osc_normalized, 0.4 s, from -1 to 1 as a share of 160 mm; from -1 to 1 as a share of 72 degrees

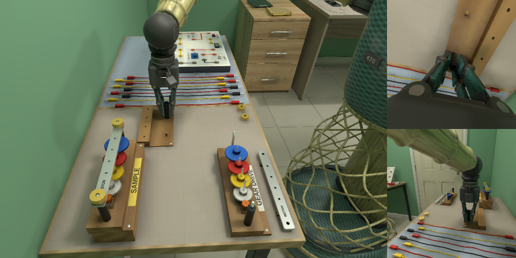R 781 -70 38, 0 1 -100, 99 -13 0, 15. Camera 817 577 499, -14 -75 -65, -98 18 1

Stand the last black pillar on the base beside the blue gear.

[-0.162, 0.213, 0.316, 0.000, 0.000, 0.000, 1.00]
